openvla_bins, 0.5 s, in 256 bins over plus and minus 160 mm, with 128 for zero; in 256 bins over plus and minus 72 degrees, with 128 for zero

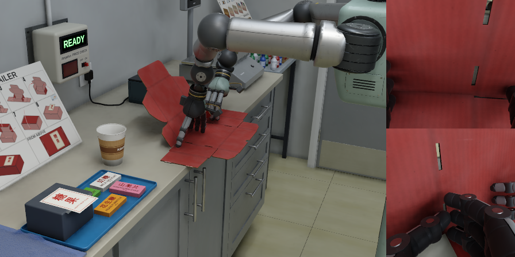R 72 -49 1904, -25 95 -18, -30 -25 -92, 0, tips 0 -9 144, 23 2 146, 0 6 148, -23 1 145. L -16 22 1754, -19 87 46, -41 36 -84, 126, tips 0 75 145, 23 -75 146, 0 -74 147, -23 -74 147. Base. Camera 1598, 2 -93 -37

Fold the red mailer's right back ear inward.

116 136 105 158 133 116 0 128 128 128 128 128 128 128 128 128 128 128 128 128 128 128 128 128 128 236 128 128 128 128 129 127 128 128 128 128 128 128 128 128 128
